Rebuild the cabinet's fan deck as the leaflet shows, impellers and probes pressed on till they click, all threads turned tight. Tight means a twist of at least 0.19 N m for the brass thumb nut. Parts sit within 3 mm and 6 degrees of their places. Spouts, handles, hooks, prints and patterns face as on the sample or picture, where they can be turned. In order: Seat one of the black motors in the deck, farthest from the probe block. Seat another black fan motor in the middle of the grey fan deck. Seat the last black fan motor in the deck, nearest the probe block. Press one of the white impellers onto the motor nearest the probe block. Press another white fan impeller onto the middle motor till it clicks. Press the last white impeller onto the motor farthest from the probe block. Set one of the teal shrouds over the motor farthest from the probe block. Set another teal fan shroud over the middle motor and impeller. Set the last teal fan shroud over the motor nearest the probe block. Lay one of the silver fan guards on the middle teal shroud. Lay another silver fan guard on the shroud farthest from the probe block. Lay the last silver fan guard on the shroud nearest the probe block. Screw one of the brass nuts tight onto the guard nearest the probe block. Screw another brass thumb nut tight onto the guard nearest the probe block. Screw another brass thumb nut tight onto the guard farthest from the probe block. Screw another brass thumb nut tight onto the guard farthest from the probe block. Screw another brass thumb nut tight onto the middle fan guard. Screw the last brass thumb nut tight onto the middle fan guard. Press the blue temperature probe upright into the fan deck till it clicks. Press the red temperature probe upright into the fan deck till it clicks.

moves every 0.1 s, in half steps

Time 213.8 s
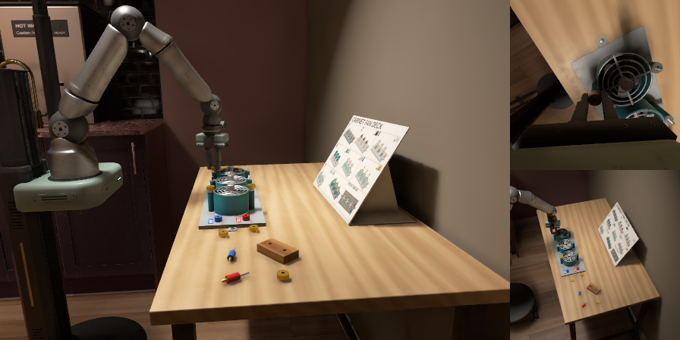C513 R460572570500600501592500462023e403448542

R500500496497608501500
R498500496499608502500
R498500496500608500500
R498500496497608501500
R498500496499608502500
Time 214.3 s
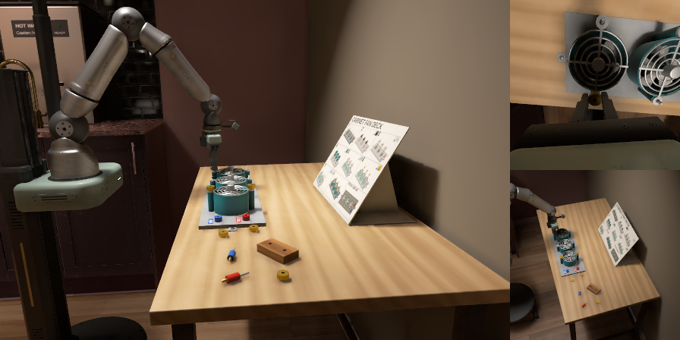C513 R461572570500600500515500401023e401448551

R498500496500608500500
R499500497499606502500
R498500499499606502500
R498500499498608499500
R498500499498608499500
